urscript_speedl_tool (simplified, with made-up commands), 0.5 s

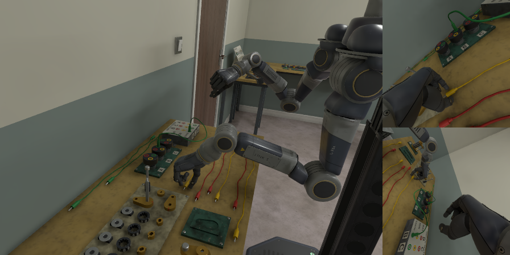R 114 299 1040, -60 80 1, -45 -32 -84, 8, tips 15 31 124, 16 63 125, 6 43 74, -10 41 66, -21 39 60. L 13 517 701, -1 100 0, 95 1 -32, 9, tips 15 -30 125, 15 -64 125, 7 -44 74, -10 -41 65, -21 -39 60. Base. Camera 1333, 2 40 91, 100 -6 0

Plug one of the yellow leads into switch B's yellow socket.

right: speedl(in_tool([0.000, 0.000, 0.000, 0.00, 0.00, 0.00]), a=5)
right: rq_move(236)
right: set_thumb([0.000, 0.000, 0.000])
right: set_index([0.000, 0.000, 0.000])
right: set_middle([0.000, 0.000, 0.000])
right: set_ring([0.000, 0.000, 0.000])
right: set_little([0.000, 0.000, 0.000])
left: speedl(in_tool([-0.001, 0.001, 0.006, 0.00, 0.00, 0.00]), a=5)
left: rq_move(249)
left: set_thumb([-0.002, -0.011, 0.000])
left: set_index([0.002, 0.010, 0.000])
left: set_middle([0.000, 0.000, 0.000])
left: set_ring([0.000, 0.000, 0.000])
left: set_little([0.000, 0.000, 0.000])
set_base([0.000, 0.000, 0.000])
